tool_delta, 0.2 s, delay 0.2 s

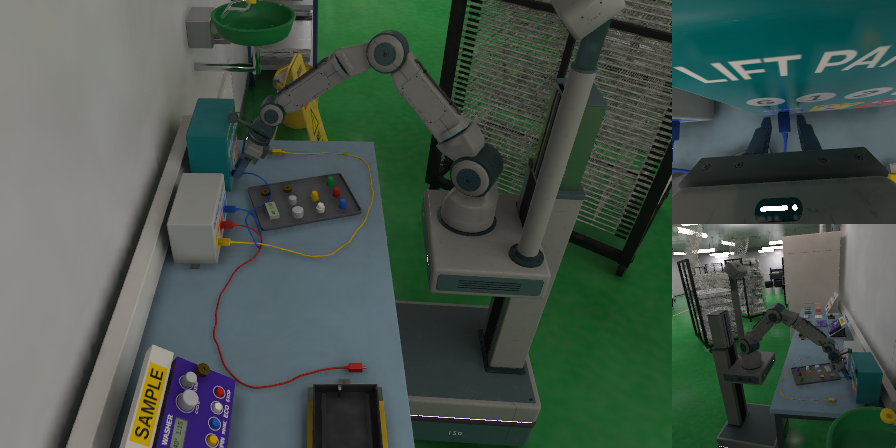R -256 1000 1471, -49 87 -1, -2 0 100, 36. Base. Camera 1052, 2 63 78, 100 -3 0

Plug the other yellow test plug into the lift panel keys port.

R492513451500500500503 B500500500
